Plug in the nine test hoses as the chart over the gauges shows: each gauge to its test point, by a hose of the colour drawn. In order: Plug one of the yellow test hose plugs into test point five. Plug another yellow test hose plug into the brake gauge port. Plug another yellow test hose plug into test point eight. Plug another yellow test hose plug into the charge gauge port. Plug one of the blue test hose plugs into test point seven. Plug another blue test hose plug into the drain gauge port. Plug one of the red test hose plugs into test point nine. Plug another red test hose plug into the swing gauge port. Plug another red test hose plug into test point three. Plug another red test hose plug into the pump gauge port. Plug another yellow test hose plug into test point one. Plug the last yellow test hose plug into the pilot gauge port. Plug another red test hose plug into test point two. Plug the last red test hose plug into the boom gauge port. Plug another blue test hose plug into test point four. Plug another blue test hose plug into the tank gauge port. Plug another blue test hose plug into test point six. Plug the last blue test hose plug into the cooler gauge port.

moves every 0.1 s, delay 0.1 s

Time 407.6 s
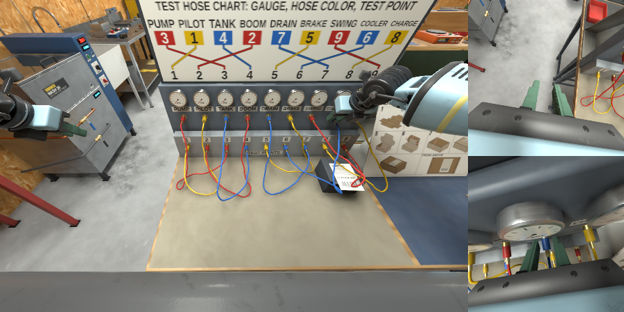C547 R592585382500583556600500500027e620531280 L388569344501582557600500499027e353531245 E500547

R500492495
R500484489e507490491
R502475481
R503470474
R508468466
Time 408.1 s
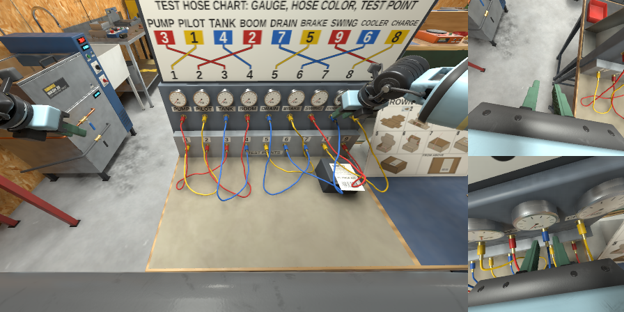C547 R592577376500583556600500500027e623528276 L388569344501582557600500499027e353531244 E500547

R513472459500501500500
R519481455
R523492453500500500500
R524502457500500500500
R523506464
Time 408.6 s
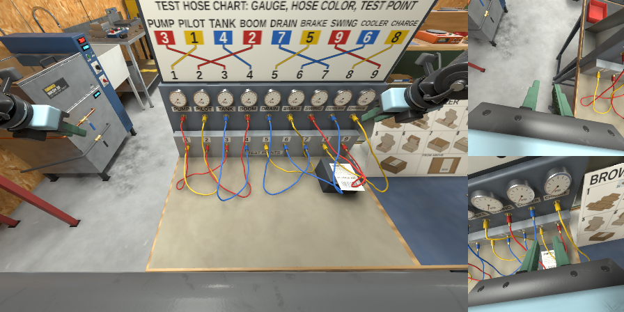C547 R601567352500582557600500499027e636528256 L388569344501582557600500499027e353531244 E500547

R518507474500500500500
R512505483
R505503491
hold
hold
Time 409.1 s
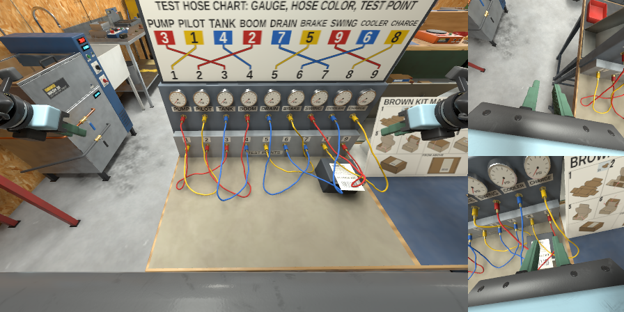C547 R608569342500582557600500499027e641534242 L388569344501582557600500499027e353531245 E500547

hold
hold
hold
hold
hold
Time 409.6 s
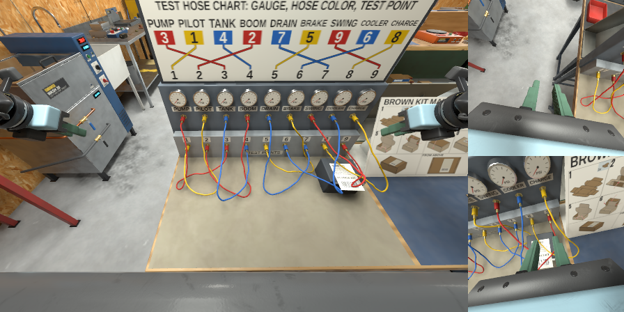C547 R607569342500582557600500499027e641534242 L388569344501582557600500499027e353531244 E500547

hold
hold
hold
hold
hold
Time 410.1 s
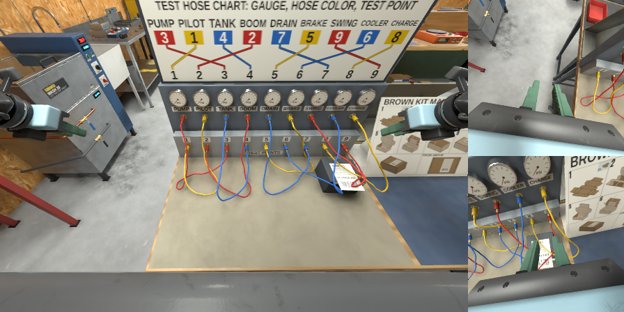C547 R607569342500582557600500499027e641533242 L388569344501582557600500499027e353531244 E500547

done
